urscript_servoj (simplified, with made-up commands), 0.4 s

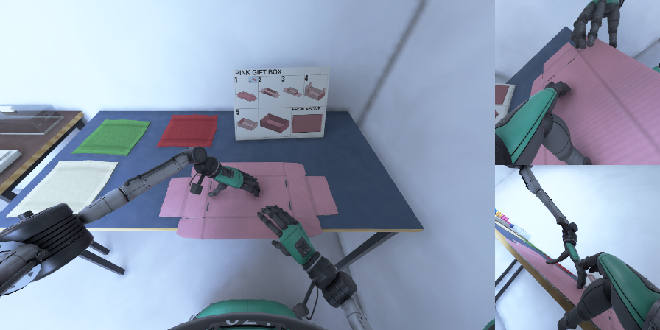R joints -30 11 -8 105 129 -36 -129, 346 -64 23, 63 53 -57, 44 37 82, 96, tips 15 -12 123, 21 106 124, 4 106 125, -13 107 122, -28 104 102. L joints 48 28 -62 74 85 -60 -63, 479 48 -2, 0 -1 -100, 0 100 -1, 96, tips 15 36 106, 21 -130 107, 4 -130 108, -13 -131 104, -31 -125 83. Torso joints 301. Base. Head 0 44. Camera 111 0 575, 67 0 -74, 0 -100 0
right: servoj([-0.5192, 0.1982, -0.1445, 1.8374, 2.2582, -0.6208, -2.2510])
right: rq_move(0)
right: set_thumb([0.015, -0.012, 0.123])
right: set_index([0.021, 0.106, 0.124])
right: set_middle([0.004, 0.106, 0.125])
right: set_ring([-0.013, 0.107, 0.122])
right: set_little([-0.028, 0.104, 0.102])
left: servoj([0.8390, 0.4920, -1.0797, 1.2830, 1.4880, -1.0534, -1.1036])
left: rq_move(0)
left: set_thumb([0.015, 0.036, 0.106])
left: set_index([0.021, -0.130, 0.107])
left: set_middle([0.004, -0.130, 0.108])
left: set_ring([-0.013, -0.131, 0.104])
left: set_little([-0.031, -0.125, 0.083])
set_torso([0.301])
set_base([0.000, 0.000, 0.0000])
set_head([0.0000, 0.7691])

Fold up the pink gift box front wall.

right: servoj([-0.4756, 0.2230, -0.1593, 1.8534, 2.2318, -0.5731, -2.1869])
left: servoj([0.8381, 0.4915, -1.0831, 1.2752, 1.4854, -1.0563, -1.1062])
left: set_thumb([0.016, 0.035, 0.107])
left: set_index([0.021, -0.129, 0.107])
left: set_middle([0.005, -0.125, 0.111])
left: set_ring([-0.012, -0.131, 0.104])
left: set_little([-0.031, -0.125, 0.084])
set_base([0.000, 0.000, -0.0001])
set_head([0.0028, 0.7673])
